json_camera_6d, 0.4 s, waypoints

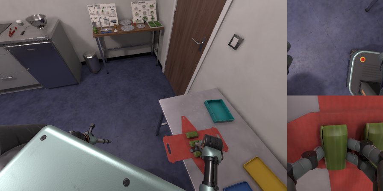R 356 361 730, 15 58 80, -18 -78 60, 30, tips 0 -24 145, 12 24 146, -12 23 146. L -281 261 714, 8 27 96, 95 26 -16, 126, tips 0 75 146, 12 -74 147, -12 -74 146. Base. Camera 1624, 0 -61 -79
{"right": {"position": [0.356, 0.361, 0.730], "rotation": [-0.972, 0.234, 0.017, -0.178, -0.781, 0.598], "gripper": 0.030, "thumb": [0.000, -0.024, 0.145], "index": [0.012, 0.024, 0.146], "middle": [-0.012, 0.023, 0.146]}, "left": {"position": [-0.281, 0.261, 0.714], "rotation": [0.293, -0.926, 0.239, 0.952, 0.261, -0.158], "gripper": 0.126, "thumb": [0.000, 0.075, 0.146], "index": [0.012, -0.074, 0.147], "middle": [-0.012, -0.074, 0.146]}, "base": [0.000, 0.000, 0.000]}

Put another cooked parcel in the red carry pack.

{"right": {"position": [0.356, 0.361, 0.730], "rotation": [-0.972, 0.235, 0.017, -0.179, -0.782, 0.597], "gripper": 0.037, "thumb": [0.000, -0.028, 0.146], "index": [0.012, 0.028, 0.147], "middle": [-0.012, 0.028, 0.147]}, "left": {"position": [-0.281, 0.261, 0.713], "rotation": [0.306, -0.921, 0.240, 0.948, 0.274, -0.160], "gripper": 0.126, "thumb": [0.000, 0.075, 0.146], "index": [0.012, -0.074, 0.147], "middle": [-0.012, -0.074, 0.147]}, "base": [0.000, 0.000, 0.001]}
